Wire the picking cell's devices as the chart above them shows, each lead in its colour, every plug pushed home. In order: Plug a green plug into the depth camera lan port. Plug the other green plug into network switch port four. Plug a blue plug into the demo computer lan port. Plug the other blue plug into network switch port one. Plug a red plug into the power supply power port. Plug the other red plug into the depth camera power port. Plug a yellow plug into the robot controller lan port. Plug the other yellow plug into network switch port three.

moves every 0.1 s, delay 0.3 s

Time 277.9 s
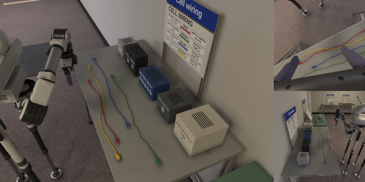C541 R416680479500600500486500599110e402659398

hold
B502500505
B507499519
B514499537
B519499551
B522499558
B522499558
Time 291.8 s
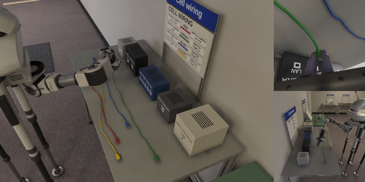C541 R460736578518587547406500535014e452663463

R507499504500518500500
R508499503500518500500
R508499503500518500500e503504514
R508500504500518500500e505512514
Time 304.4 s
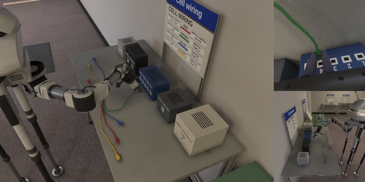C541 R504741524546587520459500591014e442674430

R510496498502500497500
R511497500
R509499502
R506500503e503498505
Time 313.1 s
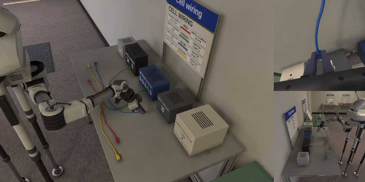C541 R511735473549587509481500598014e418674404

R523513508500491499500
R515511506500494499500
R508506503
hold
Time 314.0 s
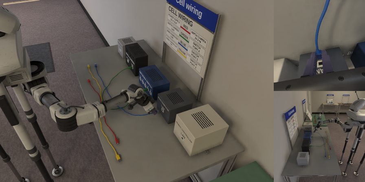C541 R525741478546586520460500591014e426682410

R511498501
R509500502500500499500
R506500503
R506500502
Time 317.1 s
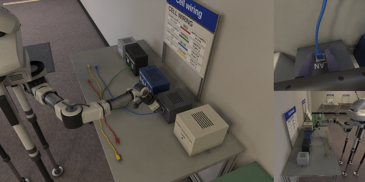C541 R532737479548585522458501591030e430682413

R463491534500485501500e492491495
R464501541500486501500e499500499
R464504544500486500500e503502502
R464504545500486500500e505500504
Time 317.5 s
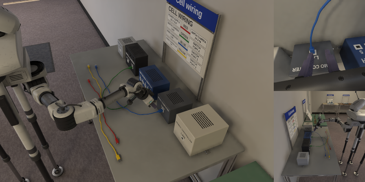C541 R519729485543585529443501582030e424678409

R464504544500487501500e507499506
R464504544500487501500e509502507
R464504544500486501500e511501509
R464504544500486501500e513501511
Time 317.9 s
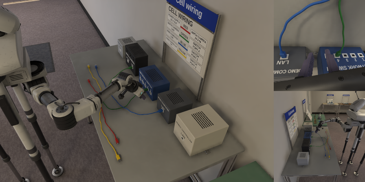C541 R503731503536586537427501569030e426678410

R464504543500486500500e515500515
R464504543500487500500e517501518
R464504544500487500500e519501521
R464503544500486500500e520501523
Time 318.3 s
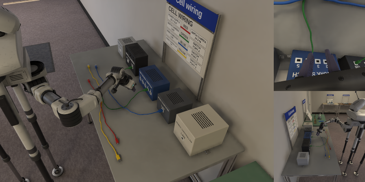C541 R484732525526586544414500550030e432678416

R463503543500486501500e520500525
R464504543500487501500e521502529
R464504544500487500500e522502534
R464504544500486500500e521502535
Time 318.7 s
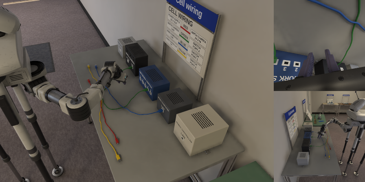C541 R470734541518586548406501534030e440678426

R464504543500486500500e520503538
R464504543500487500500e518502541
R464503543500487500500e517503543
R464503543500487500500e515505544
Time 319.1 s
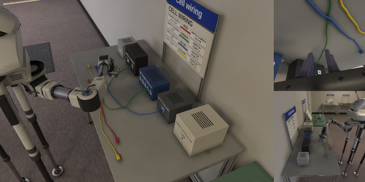C541 R454736560507586550401500514030e450679442

R464503543500487500500e512502548
R465504542500487501500e509503548
R466503540500487500500e506503547
R469503536500488500500e503504544
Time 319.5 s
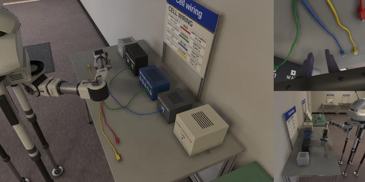C541 R438737578497587550400500494030e456680462

R475502529500491500500
R483501520500494500500
R492500510
hold
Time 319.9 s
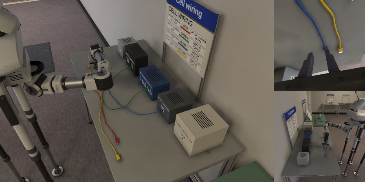C541 R423739595488587548403500476030e457681481

R501500500501500500500
hold
hold
R498505504
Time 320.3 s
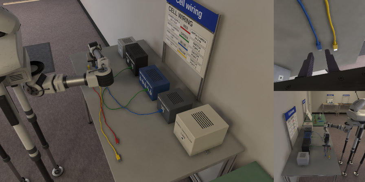C541 R420739598486587548404500472030e457682484

R497511508500499500500
R497514510
R498515510500499500500
R498514508500499500500
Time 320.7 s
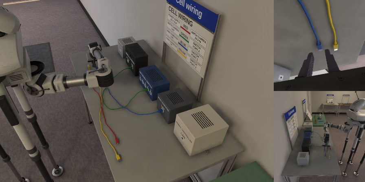C541 R419740599486587548404500472030e457684486

R499514506e499503508
R499512503e499502506
R500509501
R500507500
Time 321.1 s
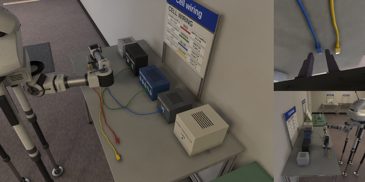C541 R418748604485587548405500470030e457687490

R500505500
hold
hold
R500501500500500500470
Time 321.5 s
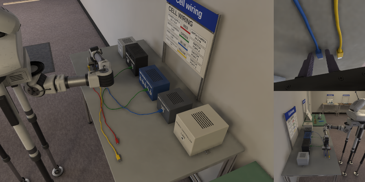C541 R418751604485587548405500470030e457689491

hold
hold
hold
hold
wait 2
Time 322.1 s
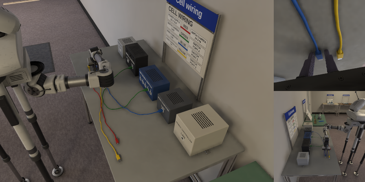C541 R418751604485587548405500470014e457689491

hold
R501488501500502500500
R503475500500506500500
R508467494500511500500e500478491
R516468487500515500500e500475483
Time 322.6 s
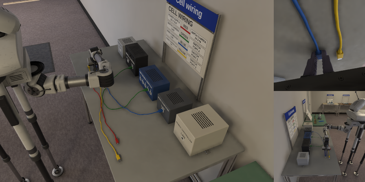C541 R418749604486587548404500471014e457688490

R524479480500517500500e500481476
R530491475500518500500e500488470
R533498472500518500500e499492469
R533499471500518500500e498493470
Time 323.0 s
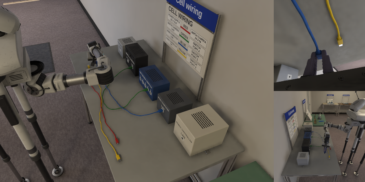C541 R425737599496587550400500492014e457679484

R533499472500519500500e497493473
R533500472499519500500e497495474
R533500472499518500500e496495475
R533499471500518500500e495496475
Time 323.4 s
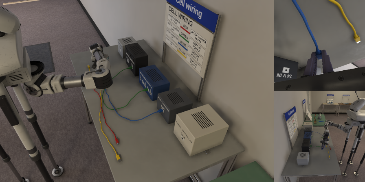C541 R440736587510586549402500520014e456675470

R533499471500519500500e495496476
R534499472500519500500e494494479
R534500472500518500500
R533500472500518500500
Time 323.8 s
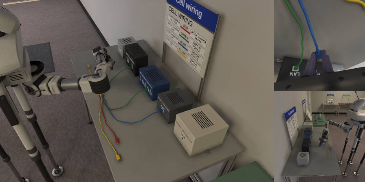C541 R456735573525587544413500550014e454674459

R533499472500519500500
R533499471499519500500e495495487
R533500472499518500500e495493489
R533501474500518500500e496496491
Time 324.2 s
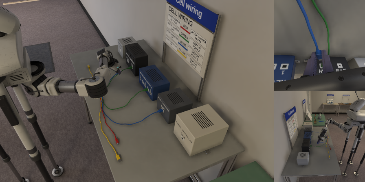C541 R470735563535587536428499570014e452673451

R533506480500517500500
R532511488500515499500
R525513497500510499500
R516511503500506500500
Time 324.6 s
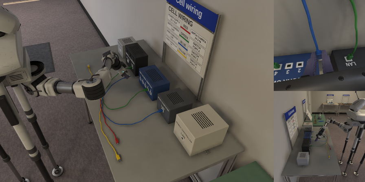C541 R484736552543587525450500586014e451672447

R508507503500503500500
hold
hold
hold
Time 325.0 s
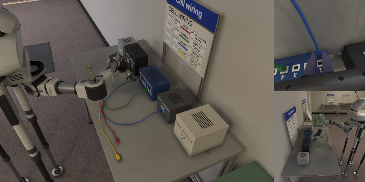C541 R492741552546587520459500591014e453676451

R504497497500500498500
R509496496501500497500
R510497498e499497498
R508499502
R506500504500500499500
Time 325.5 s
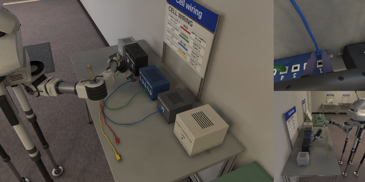C541 R494740551547586521459500591014e452676450

R506500503
R507500502
R508500503
R510499504
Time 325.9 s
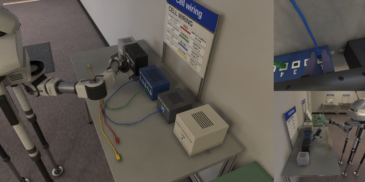C541 R497740552549585521460500591014e453675451

R510499504
R508499503
hold
hold
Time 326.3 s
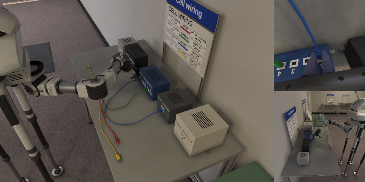C541 R500740553548585521460500591014e453676453

hold
R505499502
R506499502
hold
hold
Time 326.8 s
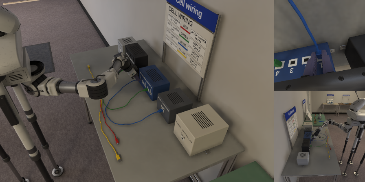C541 R501740553548585521460500591014e453676454

R503499501
R500499500
R499499500
hold
hold
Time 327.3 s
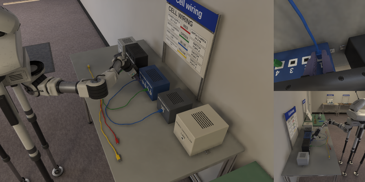C541 R501740553548585521460500592014e453676453

R499499500500500500516
hold
hold
hold
hold
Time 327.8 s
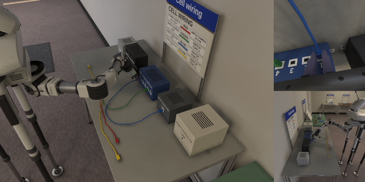C541 R501740553548585521460500592015e453676453

hold
R496494498500498500500e497493495
R490483496500495500500e494487489
R481475494500491500500e491485482
R472475494500486500500e489487477
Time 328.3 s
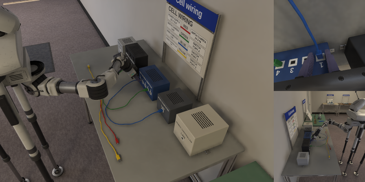C541 R500739553548585522459500591030e453675452

R466483497500483501500e489492477
R464494500500481501500e491499481
R464502502499481500500e493502483
R464505503499481500500e495505487
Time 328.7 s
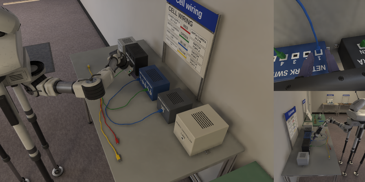C541 R490730551544585529445500583030e449670444

R464506503500481501500e495506488
R465506503500481501500
R465505503500480501500
R465505503499480501500
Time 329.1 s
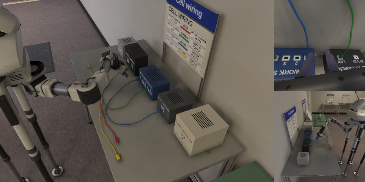C541 R472731551532585541421500561030e446671437

R464505503499481500500e498505495
R464505503500481500500e498504496
R464505503500481501500e499505497
R465505503500481501500
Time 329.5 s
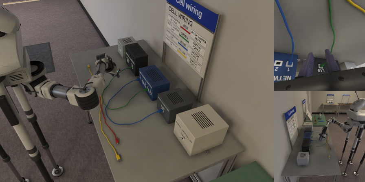C541 R457733552519586548407501536030e445674434

R465506503499481500500
R464505503499481500500
R464505503499481500500e504505505
R464505502500481500500e504506506
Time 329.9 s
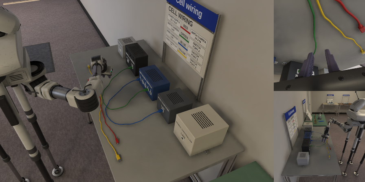C541 R443735553506586551401500511030e445677433

R465505503500481500500e505506508
R466505503499482500500
R471505502499484501500
R477503502500488501500
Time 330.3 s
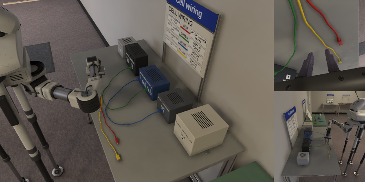C541 R427737554491586550402501482030e447680436

R485502501500492500500
hold
hold
hold
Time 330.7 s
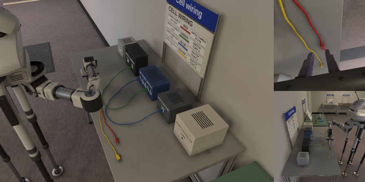C541 R416739555481587546408500461030e449682440

hold
R498505505500499500500
R496510510
R495514512500499500500e507502517
R495515511500499500500
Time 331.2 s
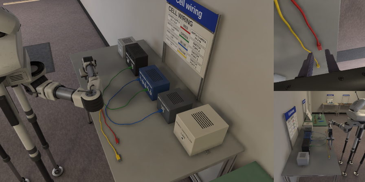C541 R415739555480587546409500459030e450683441

R497514509500499500500
R498513507500499500500
R498512504
R499510502
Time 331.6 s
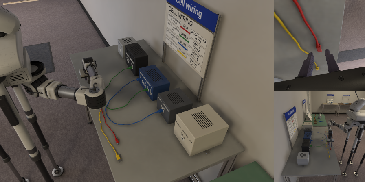C541 R412746560479587545409500457030e452685447

R500508500
R500505500
hold
R500501500
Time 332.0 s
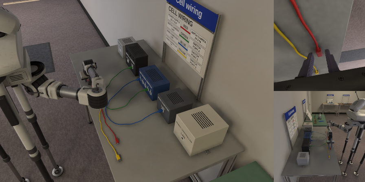C541 R412750561478587545410500457030e453688449

R500501500500500500470
hold
hold
hold
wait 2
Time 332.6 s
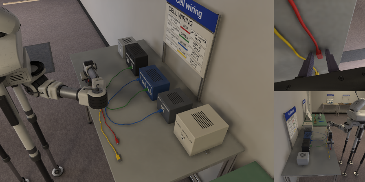C541 R412751561478587545410500457018e453688449

hold
hold
R501488501500503500500
R501475502500506500500e499484501
R503468508500511500500e500477507
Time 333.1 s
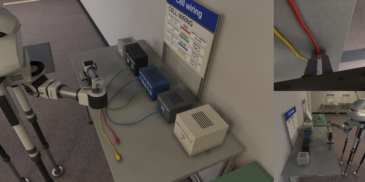C541 R412750561479587545409500458012e453688449

R506469517500515500500e503478515
R510479527500517500500e506483526
R514491534501518500500e507488534
R514497537501518500500e507492538
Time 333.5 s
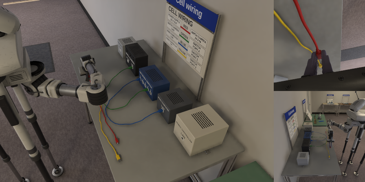C541 R413739565486587548404500472012e453680452

R515498537500518500500e506494539
R515499537500519500500e504495541
R515500537501519500500e501496542
R515500537501518500500
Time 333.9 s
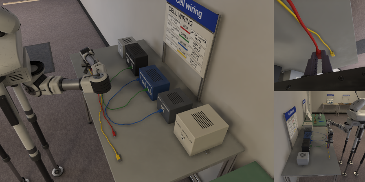C541 R419736581499587550400500499012e456676469

R515499537500518500500
R515499537500519500500
R515499537500519499500e493497543
R515499536500518499500e491498542
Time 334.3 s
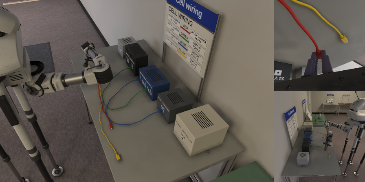C541 R427736599515587547405500530012e456675487

R515499536500518500500e489499541
R515500537500518500500e487501541
R515500537500518500500e484501542
R515500537500519500500
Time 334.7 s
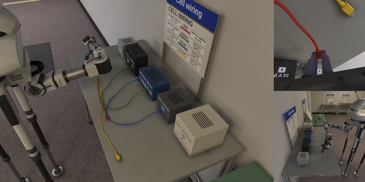C541 R432735614526587542415500553012e452674505

R515499536501519499500
R516500536501518499500
R517501536500518500500
R518507532500517500500
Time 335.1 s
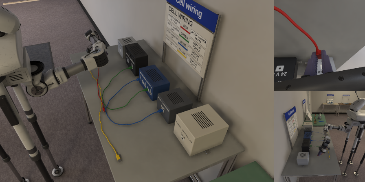C541 R438735630537587533433500575012e444676524

R520512525500514499500e474511531
R519513516500510499500e480508522
R515512509500506500500e488510512
R509508503500503500500e495506505
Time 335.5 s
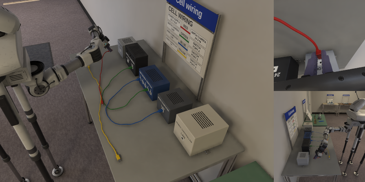C541 R447738645545587522456500590012e431681541

Re499501501
hold
R500500500
hold
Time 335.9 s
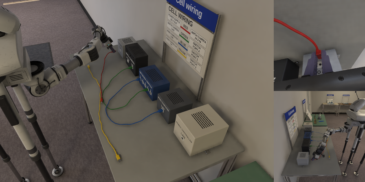C541 R450741647546587520460500592012e428683544

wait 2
R508498500501500498500
R516496499502500497500
R516497500
R510499502
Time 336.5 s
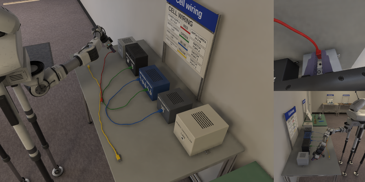C541 R451741647547586520460500591012e428683544

R506500503500500499500
R506500503
R507500503
R507500503
